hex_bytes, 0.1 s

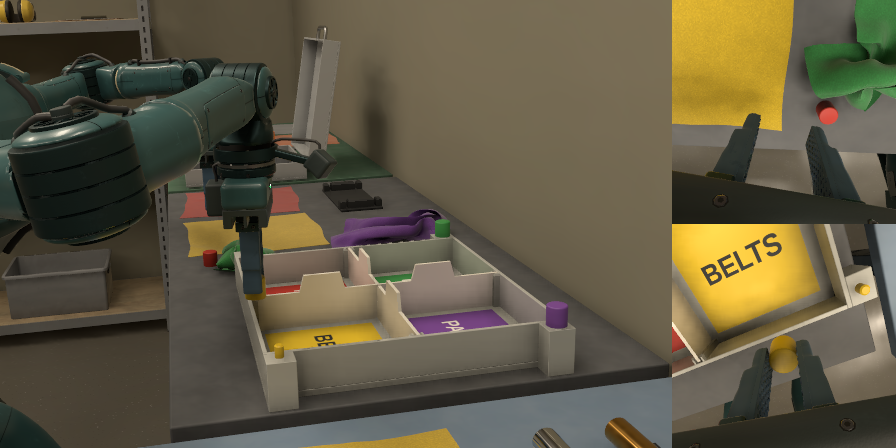R -103 286 864, 0 100 0, 3 0 -100, 23. L -222 302 1348, -1 100 0, 2 0 -100, 42. Base. Camera 401, -1 25 97, 100 4 0

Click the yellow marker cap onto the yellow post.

8578F8801800800800FF47F28A18488008008009F0800800800
